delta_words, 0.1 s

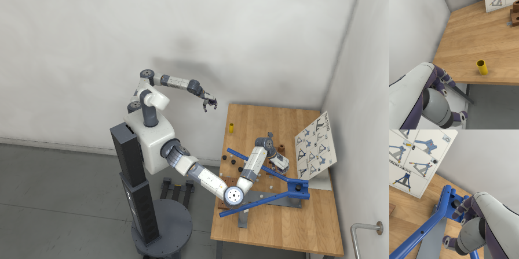R 425 1407 1117, 1 100 1, 94 0 -33, 23, tips 15 20 124, 15 73 125, 7 43 74, -10 40 66, -21 39 59. L 69 1445 1689, 5 99 -15, -92 -1 -39, 36, tips 15 -11 124, 15 -80 125, 6 -44 74, -10 -40 66, -22 -39 60. Base. Camera 2425, -2 70 72, 100 3 0

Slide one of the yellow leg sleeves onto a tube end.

R left 27 up 7 away 16 ccw 11 open 1t500500500i501501500m500500500r500500500l500500500 L right 52 down 21 near 13 tipnear 2 cw 1 tipright 1 close 5t500496500i500503500m500500500r500500500l500500500 B500500500
